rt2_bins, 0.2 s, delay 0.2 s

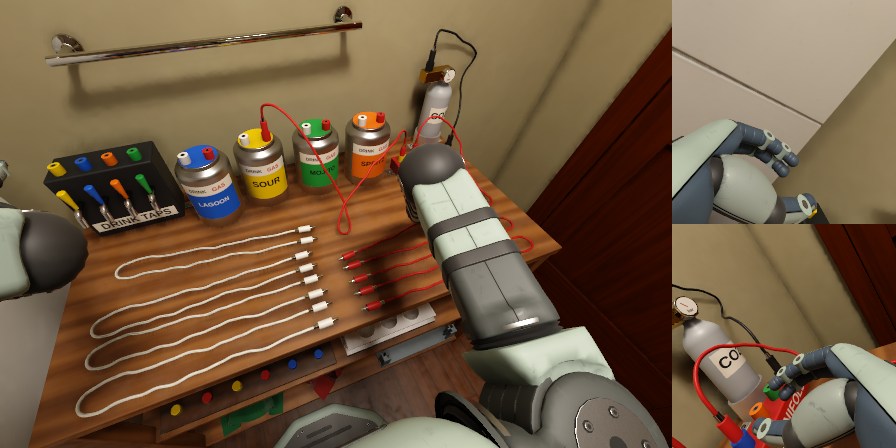R 631 -509 97, 100 -1 -9, -1 -100 0, 26, tips 12 20 104, 20 58 105, 6 59 105, -8 34 55. L 543 297 353, 100 -6 -8, -5 -100 5, 27, tips 13 -20 104, 20 -59 105, 5 -59 105, -8 -34 56. Base. Head -20 50. Camera 126 -28 580, 60 -22 -77, -35 -94 0

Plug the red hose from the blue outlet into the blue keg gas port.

0 123 124 133 127 131 124 173 128 128 128 128 128 128 128 128 128 128 128 128 128 125 125 132 133 124 171 128 128 128 128 128 128 128 128 128 128 128 128 128 128 128 128 128
